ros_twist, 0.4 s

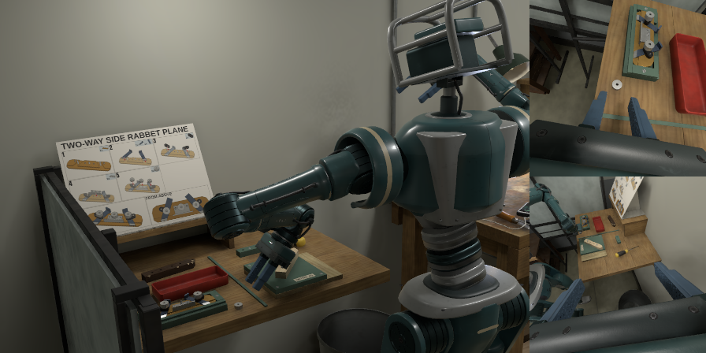R 466 -248 456, 14 81 -58, 99 -7 14, 110. L 255 410 63, 0 66 -75, 100 1 1, 35. Base. Camera -957 913 714, 88 -40 -27, -42 -90 -5

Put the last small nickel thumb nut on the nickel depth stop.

right_twist: {linear: {x: 0.000, y: 0.000, z: 0.000}, angular: {x: 0.00, y: 0.00, z: 0.00}}
right_gripper: {position: 0.110}
left_twist: {linear: {x: -0.004, y: 0.082, z: -0.054}, angular: {x: -0.01, y: 0.01, z: -0.02}}
left_gripper: {position: 0.032}
cmd_vel: {linear: {x: 0.000, y: 0.000}, angular: {z: 0.000}}
